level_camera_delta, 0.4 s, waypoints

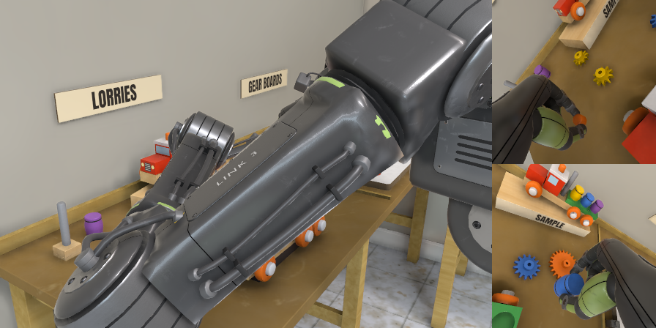R 104 303 924, -1 100 0, -67 -1 75, 18, tips 16 24 125, 16 68 125, 6 45 63, -10 43 56, -22 42 50. L -101 373 682, 0 100 0, 58 0 -82, 5, tips 16 -33 124, 16 -60 125, 7 -45 63, -10 -43 56, -22 -42 51. Base. Camera 1244, 0 34 94, 100 -1 0

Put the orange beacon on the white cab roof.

R490506399500479500485t501512498i501490498m500499501r500500500l501499501 L500500500500500500495t501488497i502511496m500500500r500500500l500500500
